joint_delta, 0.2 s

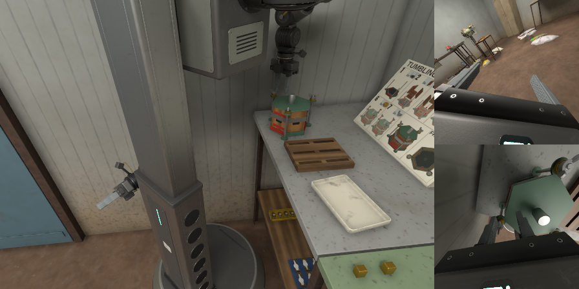R joints 92 -3 -121 85 -58 4 8, 495 -15 1007, 0 0 -100, -16 -99 0, 41. L joints -4 -4 138 17 57 40 -160, -284 220 747, -99 -1 -14, 8 77 -63, 110. Torso joints 931. Base. Camera -399 -533 1422, 57 59 -57, 70 -71 -5

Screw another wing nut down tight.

R504525504555495475522499 L499500500500499499500500 B500500500
